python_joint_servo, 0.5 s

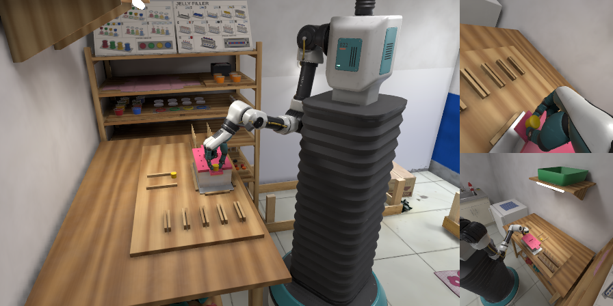R joints 3 2 107 -11 -71 18, 466 -275 120, 6 -2 -100, 95 -31 7, 8, tips 16 30 124, 16 60 125, 6 45 63, -10 43 56, -21 40 53. Torso joints 455. Base. Camera 1171 526 630, -64 -66 -39, -71 70 -2
arm.servo_j([0.060, 0.034, 1.866, -0.186, -1.247, 0.320])
arm.gripper.move(0.008)
arm.move_thumb(0.016, 0.030, 0.124)
arm.move_index(0.016, 0.060, 0.125)
arm.move_middle(0.006, 0.045, 0.063)
arm.move_ring(-0.010, 0.043, 0.056)
arm.move_little(-0.021, 0.040, 0.053)
torso.move(0.455)
base.move(0.000, 0.000, 0.000)

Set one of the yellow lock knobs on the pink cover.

arm.servo_j([0.060, 0.033, 1.864, -0.186, -1.246, 0.320])
arm.gripper.move(0.012)
arm.move_thumb(0.016, 0.026, 0.124)
arm.move_index(0.016, 0.064, 0.125)
arm.move_ring(-0.010, 0.044, 0.055)
arm.move_little(-0.021, 0.040, 0.054)
